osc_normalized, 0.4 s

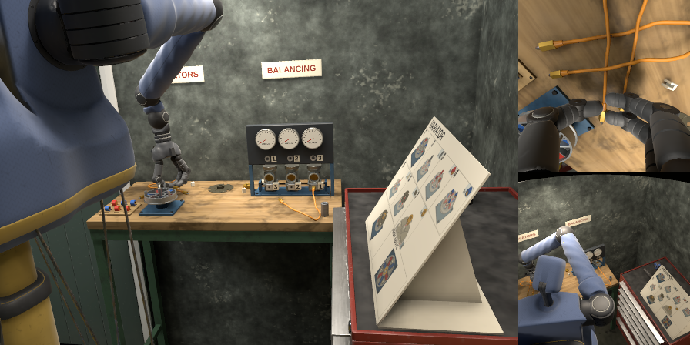R 713 201 33, -5 -15 -99, 96 -29 0, 2, tips 0 -13 159, 15 11 160, -15 13 160. Base. Camera -548 -873 579, 83 47 -30, 47 -88 -7

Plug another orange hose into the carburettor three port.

[0.002, -0.022, 0.031, 0.031, -0.034, 0.007, 1.00, 0.000, 0.000, 0.000, 0.000, 0.000, 0.000, 0.000, 0.000, 0.000, 0.000, 0.000, 0.000]
